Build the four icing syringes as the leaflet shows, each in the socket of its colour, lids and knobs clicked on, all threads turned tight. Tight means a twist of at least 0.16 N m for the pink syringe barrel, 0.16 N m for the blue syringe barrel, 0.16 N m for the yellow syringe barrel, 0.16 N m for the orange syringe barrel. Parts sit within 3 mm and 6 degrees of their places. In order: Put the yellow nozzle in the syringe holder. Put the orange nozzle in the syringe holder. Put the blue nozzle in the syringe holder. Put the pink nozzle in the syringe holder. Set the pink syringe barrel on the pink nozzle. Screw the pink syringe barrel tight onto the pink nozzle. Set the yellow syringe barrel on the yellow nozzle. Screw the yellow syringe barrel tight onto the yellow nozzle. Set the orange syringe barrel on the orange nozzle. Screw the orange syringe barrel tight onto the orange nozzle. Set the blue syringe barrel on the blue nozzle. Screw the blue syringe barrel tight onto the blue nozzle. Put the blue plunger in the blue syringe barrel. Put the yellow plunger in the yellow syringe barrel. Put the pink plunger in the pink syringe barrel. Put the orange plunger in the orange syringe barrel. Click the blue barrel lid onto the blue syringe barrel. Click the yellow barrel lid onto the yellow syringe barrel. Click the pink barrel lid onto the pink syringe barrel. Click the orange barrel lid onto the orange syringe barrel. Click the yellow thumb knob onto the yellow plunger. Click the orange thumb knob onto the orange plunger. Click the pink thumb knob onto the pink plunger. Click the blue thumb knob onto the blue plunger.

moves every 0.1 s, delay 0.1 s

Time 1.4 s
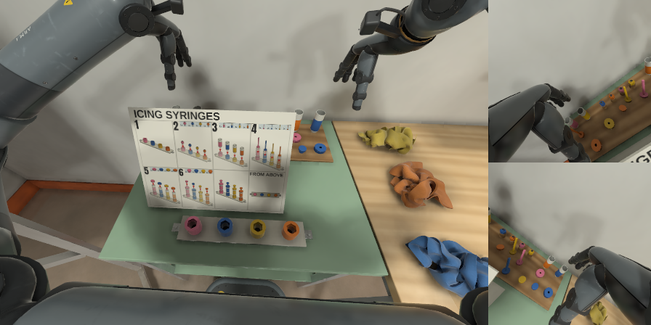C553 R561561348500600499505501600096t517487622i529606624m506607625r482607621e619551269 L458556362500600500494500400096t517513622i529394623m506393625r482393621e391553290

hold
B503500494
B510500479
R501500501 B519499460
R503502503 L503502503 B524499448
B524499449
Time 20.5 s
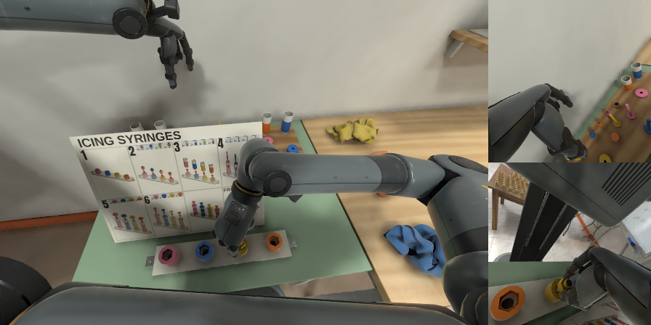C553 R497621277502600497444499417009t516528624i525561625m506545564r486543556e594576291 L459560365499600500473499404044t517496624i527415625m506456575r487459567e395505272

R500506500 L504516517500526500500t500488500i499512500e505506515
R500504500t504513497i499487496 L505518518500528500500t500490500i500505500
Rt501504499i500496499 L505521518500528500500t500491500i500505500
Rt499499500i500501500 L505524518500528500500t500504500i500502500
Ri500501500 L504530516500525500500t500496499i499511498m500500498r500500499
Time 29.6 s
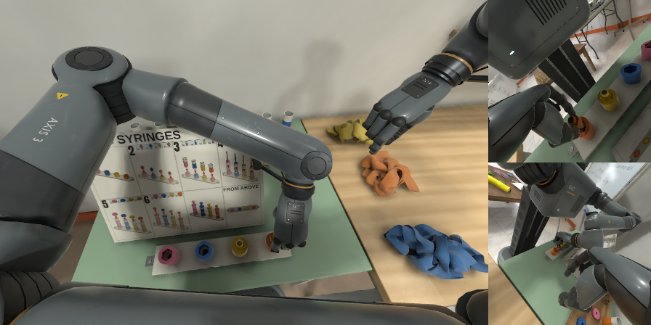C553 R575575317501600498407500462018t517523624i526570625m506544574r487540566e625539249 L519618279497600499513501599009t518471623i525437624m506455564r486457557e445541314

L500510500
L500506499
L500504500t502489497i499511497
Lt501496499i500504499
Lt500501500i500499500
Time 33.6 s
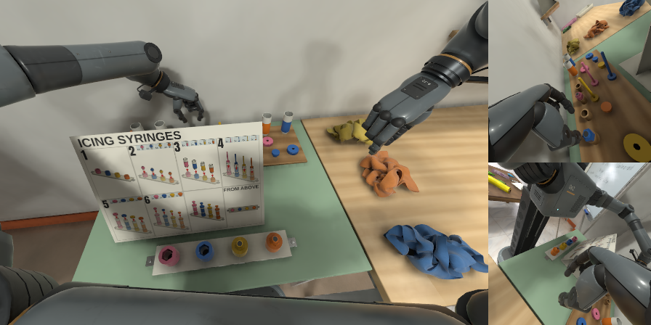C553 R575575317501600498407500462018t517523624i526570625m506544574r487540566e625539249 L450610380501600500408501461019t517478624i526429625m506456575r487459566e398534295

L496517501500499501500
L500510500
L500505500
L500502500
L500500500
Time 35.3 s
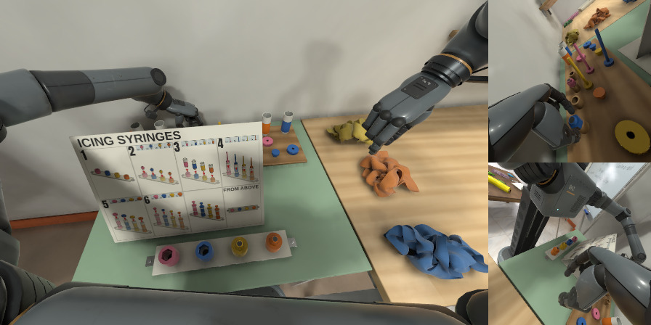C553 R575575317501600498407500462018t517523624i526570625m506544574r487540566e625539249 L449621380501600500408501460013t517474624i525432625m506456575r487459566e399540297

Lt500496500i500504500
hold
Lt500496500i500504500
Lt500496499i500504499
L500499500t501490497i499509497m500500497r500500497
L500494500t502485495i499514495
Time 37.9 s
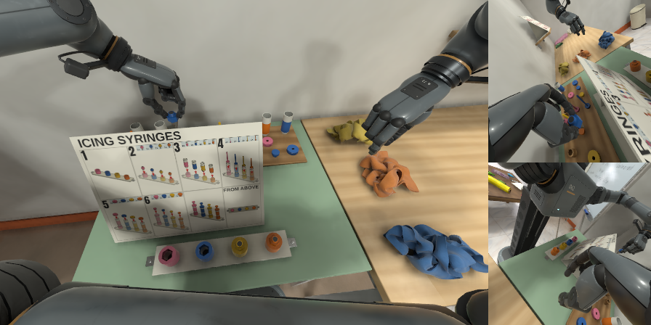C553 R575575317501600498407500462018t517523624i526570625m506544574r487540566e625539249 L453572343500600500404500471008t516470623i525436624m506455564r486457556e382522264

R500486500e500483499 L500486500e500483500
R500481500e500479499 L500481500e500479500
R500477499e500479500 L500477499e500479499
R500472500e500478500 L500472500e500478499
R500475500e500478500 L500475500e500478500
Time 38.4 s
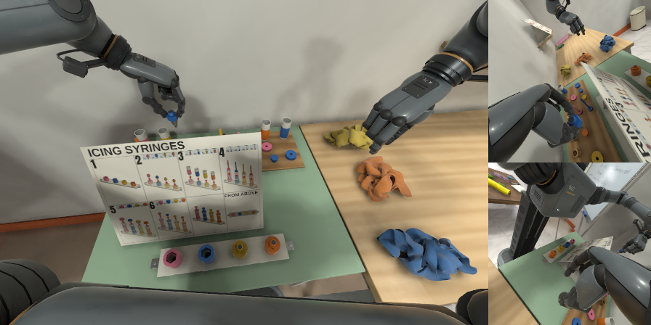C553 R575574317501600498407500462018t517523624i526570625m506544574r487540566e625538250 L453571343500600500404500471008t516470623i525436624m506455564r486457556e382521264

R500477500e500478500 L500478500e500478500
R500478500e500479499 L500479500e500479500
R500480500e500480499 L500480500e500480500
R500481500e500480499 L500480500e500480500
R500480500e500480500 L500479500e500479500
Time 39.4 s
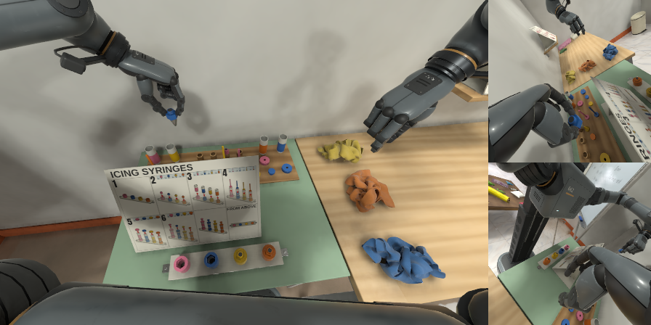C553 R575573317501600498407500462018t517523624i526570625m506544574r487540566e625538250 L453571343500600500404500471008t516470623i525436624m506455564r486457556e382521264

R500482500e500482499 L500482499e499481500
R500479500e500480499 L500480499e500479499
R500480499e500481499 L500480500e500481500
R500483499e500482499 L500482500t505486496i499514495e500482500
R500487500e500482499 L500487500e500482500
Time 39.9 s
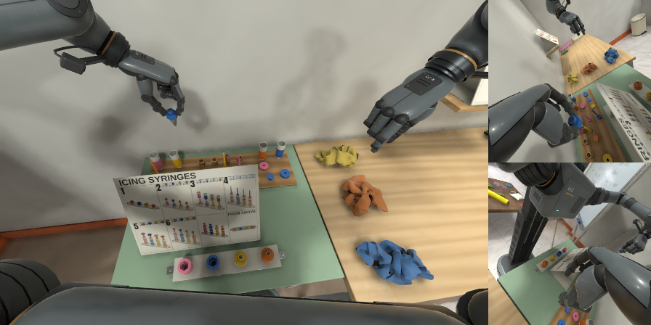C553 R575574317501600498407500462018t517523624i526570625m506544574r487540566e625539249 L453571343500600500404500471008t517470623i525436624m506455564r486457556e382522264

R500492501e500487499 L500492500e499487500
hold
hold
hold
hold
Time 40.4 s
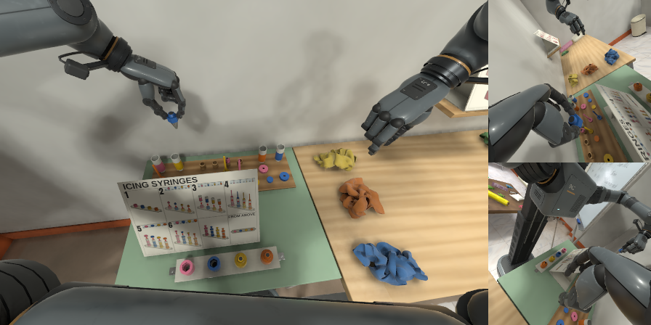C553 R575575317501600498407500462018t517523624i526570625m506544574r487540566e625538249 L453573343500600500404500471008t518470623i525436624m506455564r486457556e382521264

hold
R500499499 B500500502
Lt502485496 B500500510
B500500522
B500500535
R497499501 L497500500 B500500546
R497499501500500500500 B500500556
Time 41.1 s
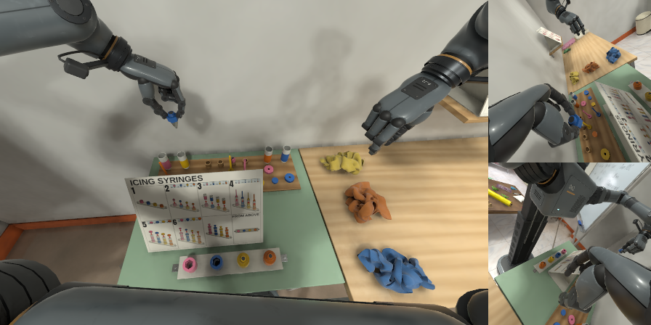C553 R575575317501600498407500462018t517523624i526570625m506544574r487540566e623538252 L453573343500600500404500471008t517470623i525436624m506455564r486457556e381521262

B500500564
L499500499 B500500570
B500500574
R499500500 B499500576
B499500577
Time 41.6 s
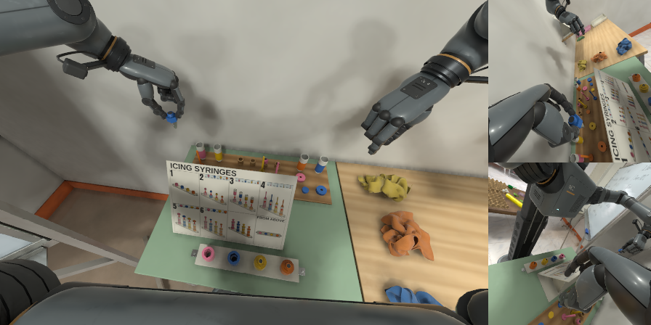C553 R575575317501600498407500462018t517523624i526570625m506544574r487540566e624539253 L453573342500600500404500471008t517470623i525436624m506455564r486457556e381521260

B500500576
R500499499 B500500571
B500500564
B499500556
B499500546
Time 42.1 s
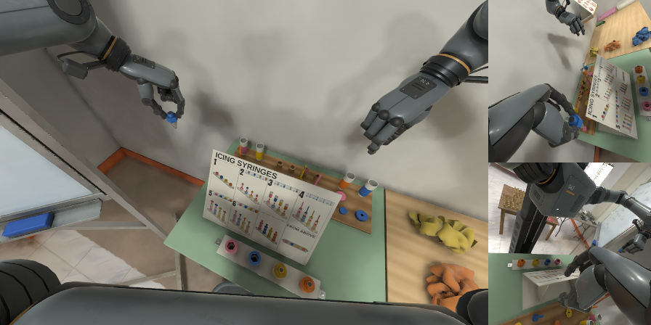C553 R575575317501600498407500462018t517523624i526570625m506544574r487540566e625539249 L453573342501600500404500471008t517470623i525436624m506455564r486457556e382521264

B500500535
R502500499 B500500524
R502500500 L502500501 B500500512
R502500499
L502499500
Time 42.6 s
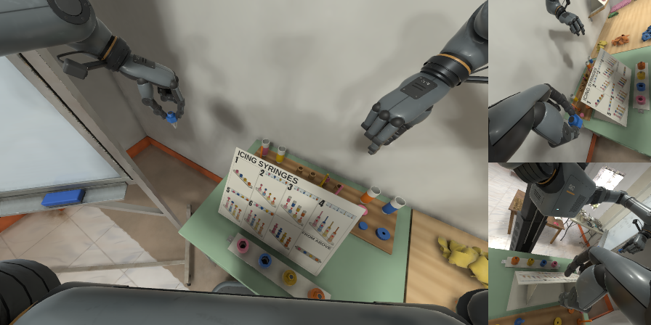C553 R575575317501600498407500462018t517523624i526570625m506544574r487540566e625538249 L453573343501600500404500471008t517470623i525436624m506455564r486457556e383521264

hold
hold
hold
hold
hold
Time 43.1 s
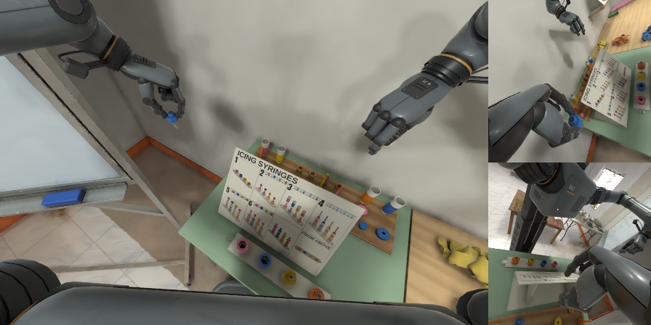C553 R575575317501600498407500462018t517523624i526570625m506544574r487540566e625538249 L453573343500600500404500471008t517470623i525436624m506455564r486457556e382521264

hold
R501504502500502500500 L504503499500502500500
R502509505500504500500t500498500i500501500 L509507498500504500500
R504517509500508500500 L517514497500506500500
R506524513500511500500t500499500 L525520495500509500500
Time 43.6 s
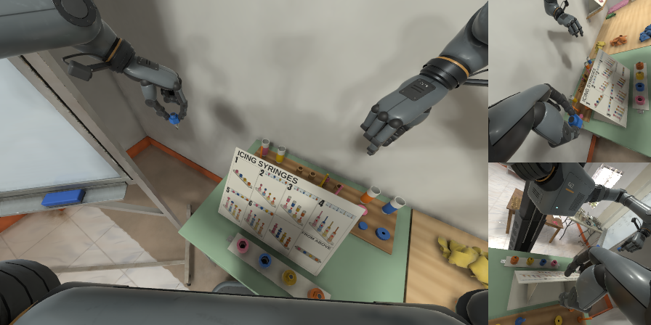C553 R576579319501600498405500469020t517521624i526571625m506544574r487540566e625539249 L457576342500600500403500476008t517470623i525436624m506455564r486457556e383521267

R508532518500515500500 L533526493500511500500
R510538522501518500500 L539531490500512500500
R511543523501520500500 L543534485500512500500e515501527
R510544523501521500500 L544534482500511500500e517501527
R510544523501521500500 L543534478501508499500e517502525
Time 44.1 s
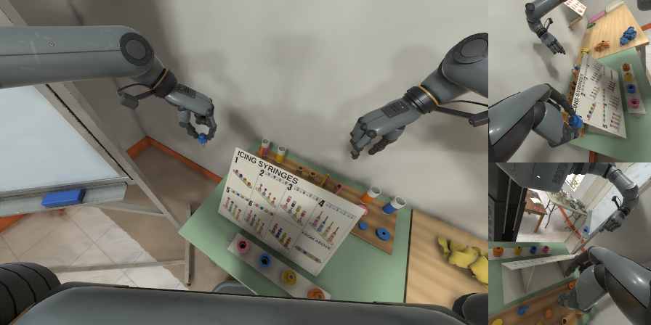C553 R581600330501600497400501502020t517521624i526571625m506544574r487540566e626545250 L478593335499600499400499498008t517470623i525436624m506455564r486457556e391522281

R510544524501521500500 L542535474501505499500
R510544524501520500500 L540535471500501499500
R509543523501520500500 L538534469500497500500
R508536519501517499500 L529528473501495500500e523490516
R507529514501513499500 L521521477501495499500e523484511
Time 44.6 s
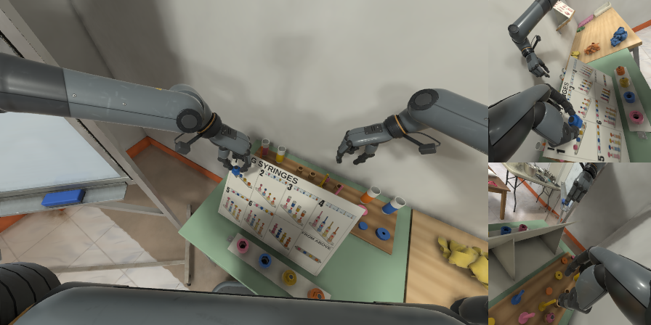C553 R586624342500600497407501537020t517521624i526571625m506544574r487540566e625555253 L498611321499600499400499498008t517470623i525436624m506455564r486457556e402521293

R505525512501511500500 L516518479500494499500
R504525512501511500500 L514520477500493499500e504517511
R505529514501512499500 L514523475500492499500e488546511
R505532515501512499500e496513508 L514524474500490499500e486559510
R506535516501513500500e495515509 L514527473501487499500e491563509
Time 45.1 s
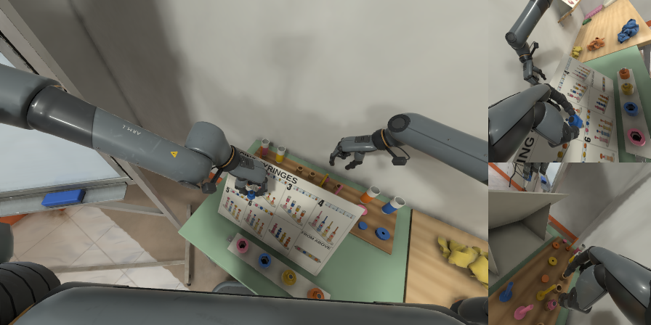C553 R589639349500600497418502557020t517521624i526571625m506544574r487540566e624562257 L507623308499600499401499484008t517470623i525436624m506455564r486457556e404534299

R507540517501514500500e493519509 L515532467501484499500t502485496i499514496
R507542514501513500500 L515535463501481499500
R505537511501510500500 L513536463501479500500
R503529506500506499500 L510537464501479500500
R501520503500503499500 L507537465501480499500
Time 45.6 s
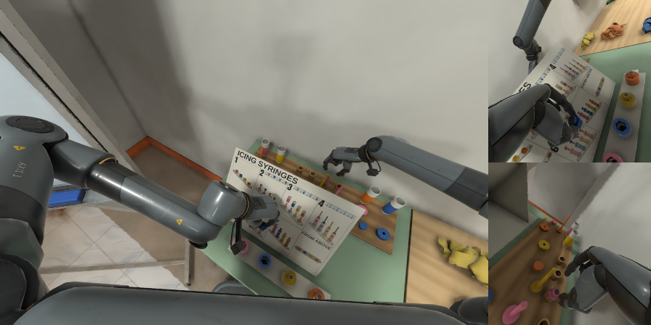C553 R592658355500600497430502571020t517521624i526571625m506544574r487540566e619573262 L513640291499600499410499455008t516469623i525436625m506455564r486457556e408572300

R500513501 L505535469500481499500
R500507500 L503531475500485500500
L502525482501489500500
R500501500 L501518490501494500500
L500513496
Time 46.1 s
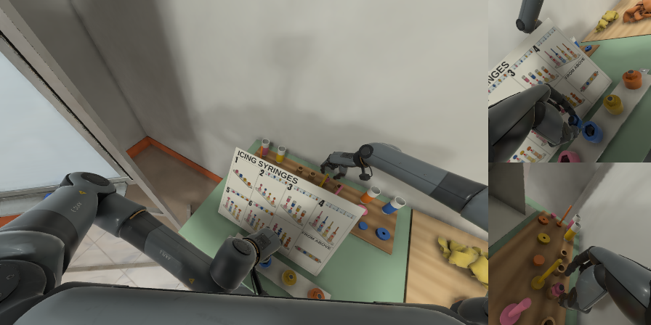C553 R592663356501600497431502573020t517521624i526571625m506544574r487540566e618575263 L516657278499600500427500432008t516469623i525436625m506455564r486457556e414594291

L500508499
L500504500500500500500
hold
hold
hold
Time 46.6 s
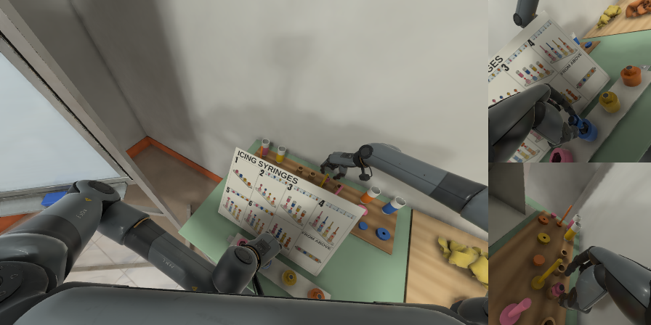C553 R592664356501600497431502572020t517521624i526571625m506544574r487540566e618575263 L516659277499600500427500432008t516469623i525436625m506455564r486457556e414595291

L498504501499497499500
R500500500 L498509501499495498500
R500503500 L498513500499495498500
R500508499 L499514499499497498500
R500511499 L499513500e501503497
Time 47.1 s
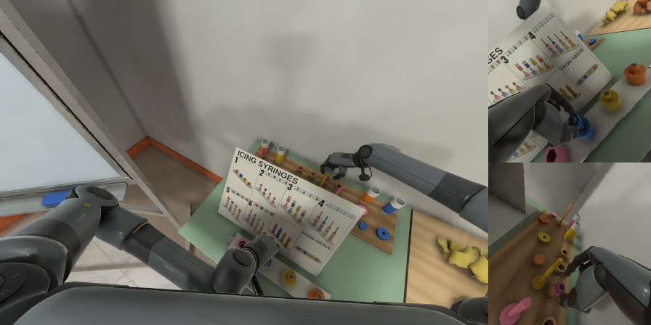C553 R592665356501600497431502572020t517521624i526571625m506544574r487540566e618576263 L515665278502600498432500427008t516469623i525436625m506455564r486457556e413598287

R500512500 L500510500e502501500
R500511501 L500506500
R500508500t500504500i499496500 L500503500t503490497i499511496
R500504500t500506500i499493500 Lt501497499i500504499
R499502500t500506500 L500501500500499500500t500501500i500499500
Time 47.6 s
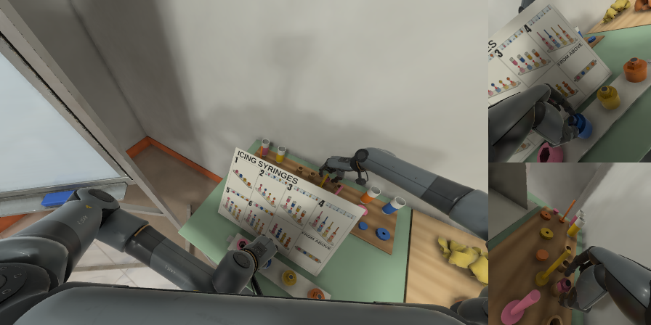C553 R592670356501600497431502572015t517524624i525568625m506544574r487540566e616579264 L515668278503600498432500427009t516470623i525436625m506455564r486457556e413599287

Rt500505500i499493500 Li500498500
Rt500504500i499493500 L500499500500500500500t500501500i500498500
Rt501502500i500496499 L500494499t500502500i500498500
Rt501508498i499491497m500500499r500500499 L499488500t500506500i500496500m500500502r500501502
Rt502514495i499486494m500500497r500500497 L500478501m500501505r500501505
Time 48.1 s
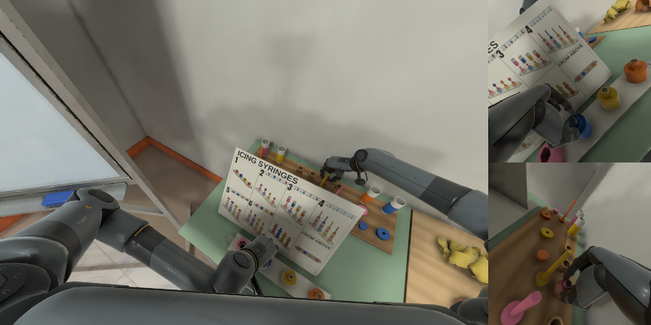C553 R592670356501600497431502572010t516527624i525562625m506544574r487540566e616579264 L515665278503600498432500427014t516474623i525432625m506455564r486458557e413598287

R500499500t502516495i499485494 L501467502500501500500i500498500m500502507r500502506e498488510
R500494500t503518495i499484494m500500497r500500497 L503457505500504500500t501501500m500501507r500502506e499480516
R500486500t503517496m500500497r500500497 L504451511501507501500m500500506r500501505e498473520
R500475500m500500497r500500497 L506450518501511501500e497465523
R500464500t504516496m500500497r500500497 L508453524500515500500r500500502e495457523
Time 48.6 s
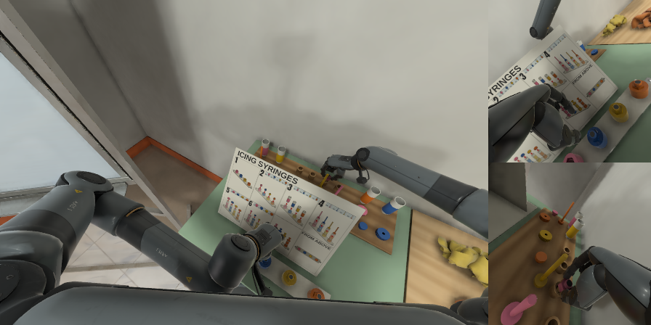C553 R592665356501600498431502573008t515529623i525562625m506544569r487540561e618576263 L517642282502600499425501434018t517477623i526430625m506457574r487460565e412586296

R497453500 L509458529500519500500
R494445499500499500500m500500497r500501497 L509463532500522500500
R489440499500498500500e509469494 L509469536501524500500
R484440498500496500500m500500497e507469494 L508474538501525500500
R478445497500495500500m500501498r500501499e504475497 L506479539500525500500
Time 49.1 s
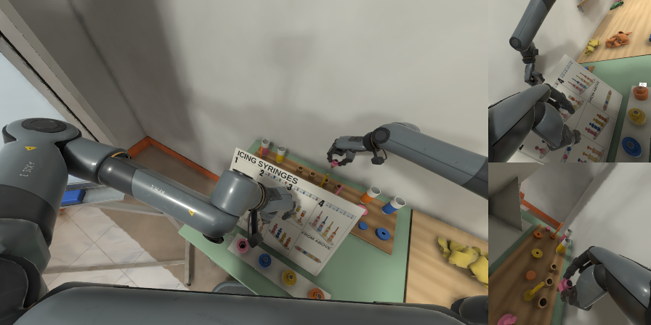C553 R588635356501600499429502571008t515528623i525562625m506544565r487541557e623560258 L522624300501600499404501471018t517477623i526430625m506457574r487460566e410557305

R473451496499494501500e502480499 L504483538500525500500
R469458494499492501500e500487502 L501486537500523500500e514453504
R467465493499491500500e500492505 L499488535500521500500e511479503
R463470492500491500500e498494506 L495489532500522500500e502507502
R456473489500489501500e497496509 L486489532500525500500e499521502
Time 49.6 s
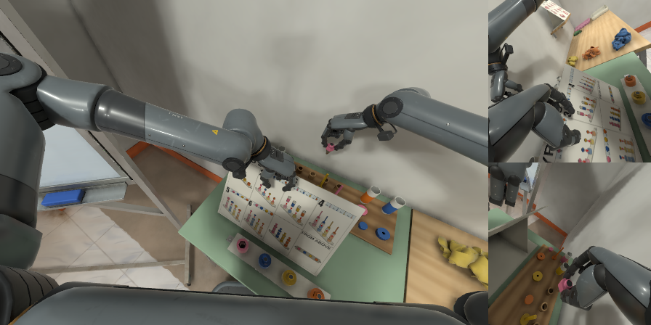C553 R570613353501600498420502560009t515528623i525562625m506545564r487542557e623553259 L522615319501600499401501515018t517477623i526430625m506456574r487460566e415541307

R450476484499487500500t505517495r500501500 L477488531500526500500e498520501
R447481480499486500500 L470488525500523500500e494513498
R447487477500486500500 L463490516500518501500e489505495
R449491472500485501500 L455491508500512502500e477499487
R451492469500485501500 L448493500500508502500e469495481
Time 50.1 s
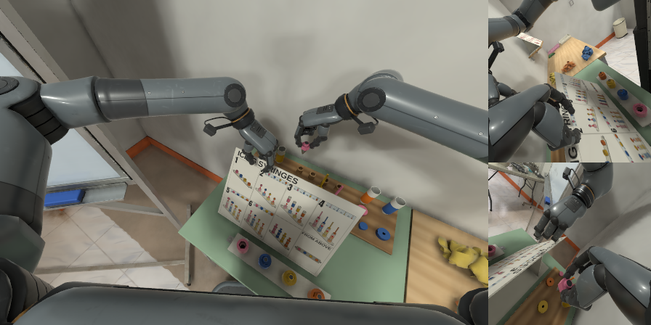C553 R543604341501600498407502537009t516529623i525562625m506545564r486543557e620553266 L505609331502600499413502550018t517477623i526430625m506456574r487460566e409546304

R452492466500485500500 L443495493e463492474
R454493463500485500500 L441499488500500501500e461490468
R457495459499485500500 L443506484500497501500
R460498457499485500500 L449513482499496502500
R463506455500485501500 L462521485499496502500
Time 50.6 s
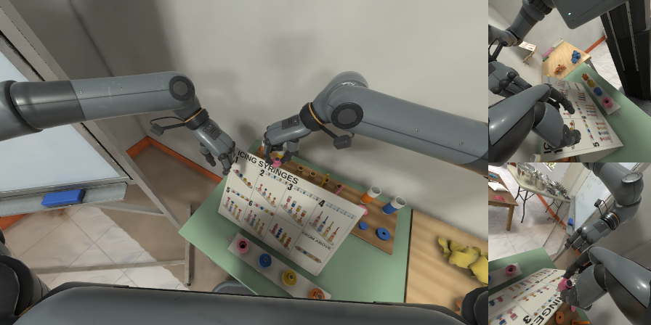C553 R516601319502600499400502506009t516529623i525562625m506545564r486543557e616556274 L474611324501600500413501549018t517477623i526430625m506456574r487460566e389542287

R467514455500486501500 L476525490499497501500
R472524457499487501500 L488522495
R476533460499488500500 L496516498500499501500
R480543464500490500500 L499508500
R485550470500492501500
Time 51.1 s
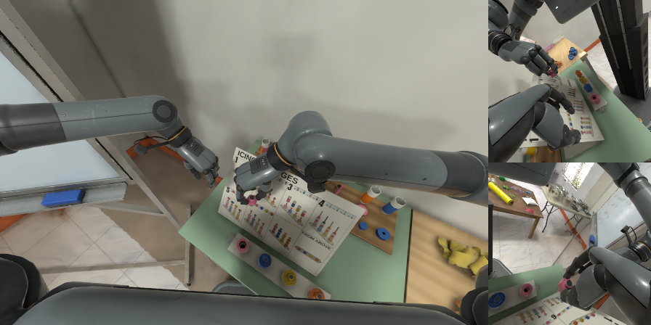C553 R502619296502600499401502484009t516529623i525562625m506545564r486543557e611567279 L469619322500600500412500547018t517477623i526430625m506456574r487460566e386545282

R489555477500494501500
R492558482500496500500
R495559488500497500500
R497556492
R499548495
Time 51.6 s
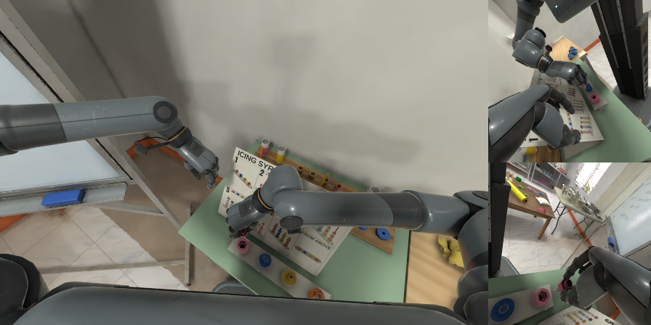C553 R499647289502600498403502478009t516529623i525562625m506545564r486543557e606585276 L469619322500600500412500547018t517477623i526430625m506456574r487460566e386545283

R500538498
R500526499501500501500
R500517500
R500509500
R500504500
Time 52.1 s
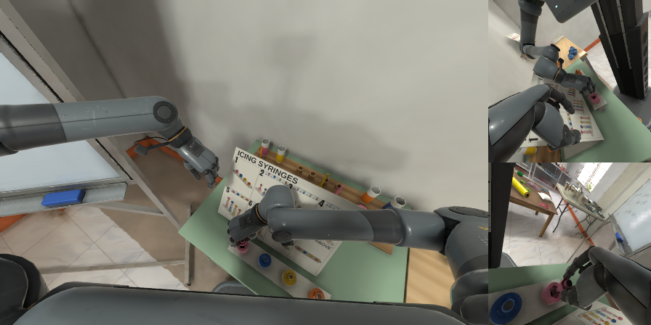C553 R499661288502600499403501477009t516529623i525562625m506545564r486543557e604591273 L469619322500600500412500547018t517477623i526430625m506456574r487460566e386545283

hold
hold
R500500500t505516496i498483494
Lt500502501i500497501m500500502
Lt500511502i501487502m500497516
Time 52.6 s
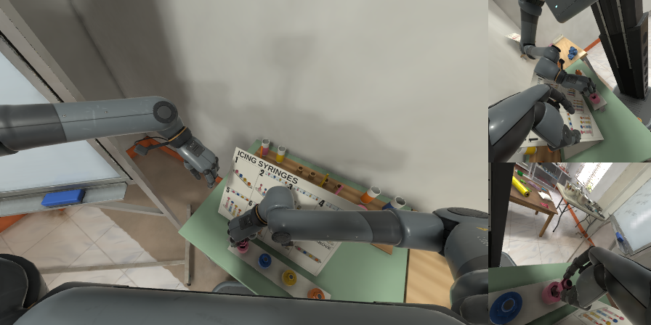C553 R499661288502600499403501477009t517528624i525562625m506545564r486543557e604591273 L469619322500600500412500547020t517479624i526427626m506457576r487460566e386545283

Lt500523501i502477501m500483536
Lt500527499i502475499m500452545
Lt500524497i502478497m500443531
Lm500461511
Lm500479500
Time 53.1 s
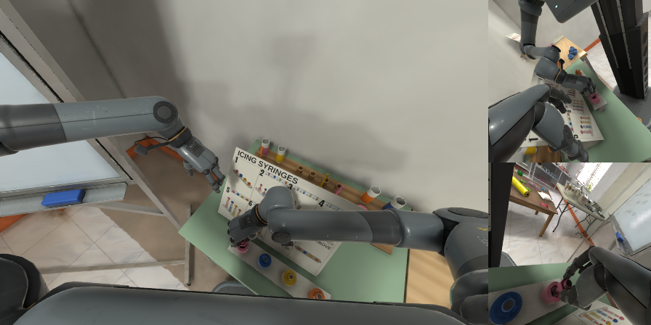C553 R499661288502600499403501477009t517528624i525562625m506545564r486543557e604591273 L469619322500600500412500547096t517511622i529395624m506400625r487460566e386545283

hold
hold
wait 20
R500501500
R500504500
R501509500500501500500
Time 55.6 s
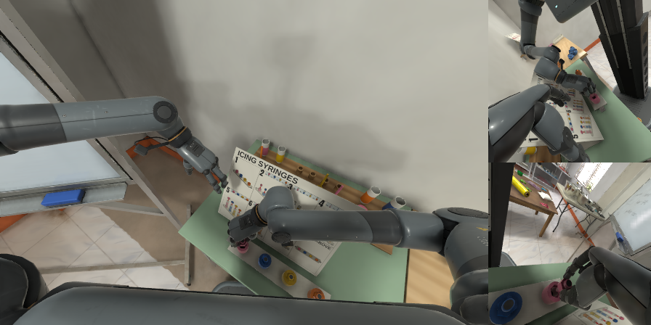C553 R499661288502600499403501477009t517528624i525562625m506545564r486543557e603591273 L469619322500600500412500547096t517512622i529394623m506393625r487460566e386545283

R501514500500502500500e498503499
R500516499e497504499
R500514500
R500510500t503517495i499484494
R500506500
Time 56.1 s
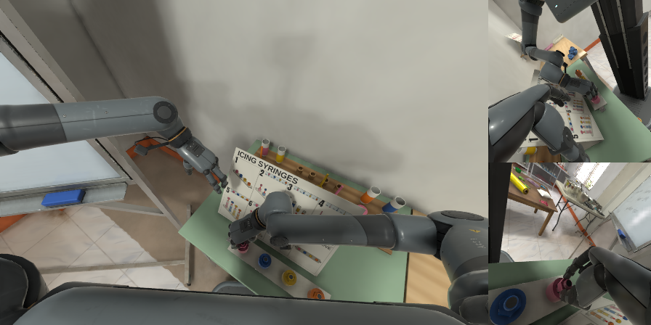C553 R499669288502600499402501479009t517528624i525562625m506545564r486543557e602593272 L469619322500600500412500547096t517512622i529394623m506393625r487460566e386545283

R500503500t502513497i499488496
Rt501504499i499496499
R500501500t501499500i500501500
Rt501499500i500501500
R500500500t501498500i500502500
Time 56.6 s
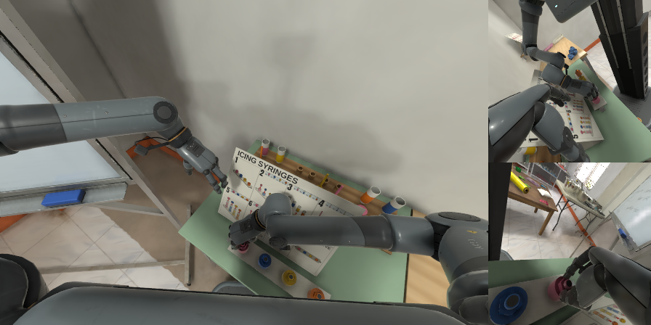C553 R499670288501600499402501479011t516526624i525563625m506545564r486543557e602594272 L469619322500600500412500547096t517512622i529394623m506393625r487460566e386545283

R501494500i500503500
R500487500t501495500i501507500m500500502r500499501
R500475500t500496500m500499505r500499505
R500464501t500498500m500500506r500497507
R501453504m500500506r500498507
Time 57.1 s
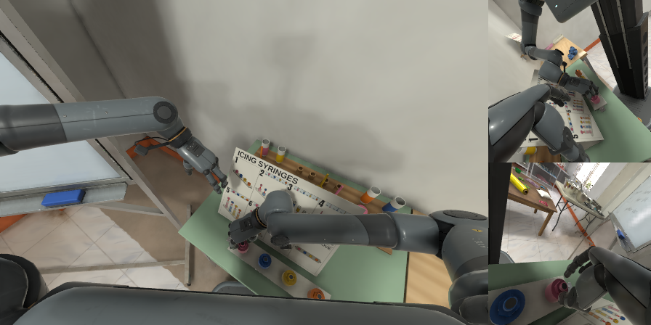C553 R499660289501600499402501479019t517522624i526570625m506544568r487541561e604590273 L469619322500600500412500547096t517512622i529394623m506393625r487460566e386545283

R501445507m500500506
R502441512r500500503
R503441519499499499500
R506445527499498499500m500500501
R509449533499498500500
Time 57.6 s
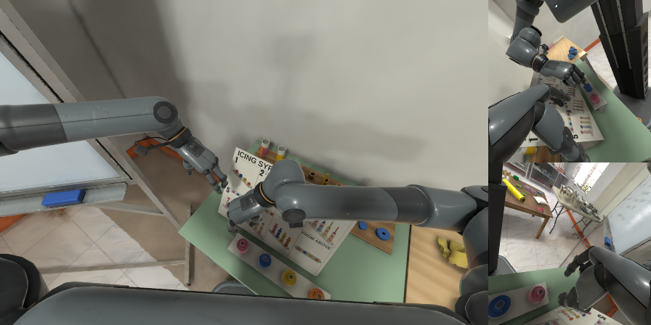C553 R501629298502600499402502478019t517522624i526571625m506544574r487540567e608573280 L469619322500600500412500547096t517512622i529394623m506393625r487460566e386545283

R514456541499498500500
R519463546500497500500
R526472549500496500500
R534481548500496500500
R542488544500496500500
